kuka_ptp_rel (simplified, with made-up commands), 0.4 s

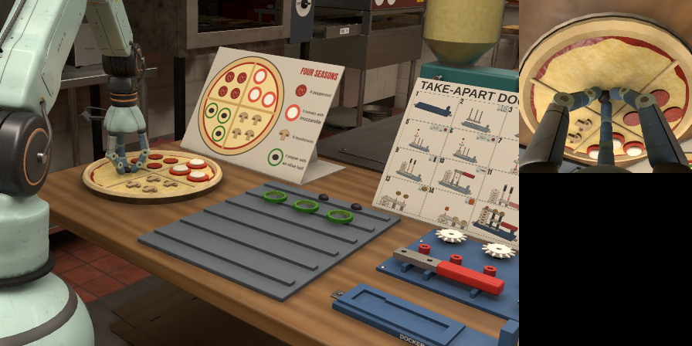R joints -36 35 93 -5 46 29, 426 322 31, 0 1 -100, 98 18 0, 15, tips 0 -16 147, 12 8 147, -14 10 147. Torso joints 290. Base. Camera -391 -812 500, 71 62 -33, 67 -74 3

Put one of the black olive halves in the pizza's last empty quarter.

PTP_REL {A1 -0.09, A2 -0.06, A3 0.15, A4 -0.03, A5 -0.10, A6 0.11}
GRIP(35.6)
SET_thumb({thumb_x 0.0, thumb_y -8.8, thumb_z -0.4})
SET_index({index_x 7.6, index_y 3.4, index_z 0.2})
SET_middle({middle_x -9.5, middle_y 3.7, middle_z -0.4})
